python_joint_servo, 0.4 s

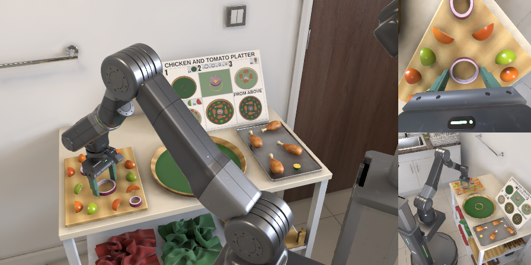R joints 4 55 74 0 51 -4, 627 -107 34, 0 0 -100, 0 100 0, 75. Torso joints 454. Base. Camera -109 560 866, 41 -72 -56, -87 -49 -1
arm.servo_j([0.073, 0.957, 1.291, -0.002, 0.895, -0.072])
arm.gripper.move(0.075)
torso.move(0.454)
base.move(0.000, 0.000, 0.000)

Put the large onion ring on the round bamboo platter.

arm.servo_j([0.074, 0.948, 1.291, -0.002, 0.905, -0.073])
arm.gripper.move(0.066)
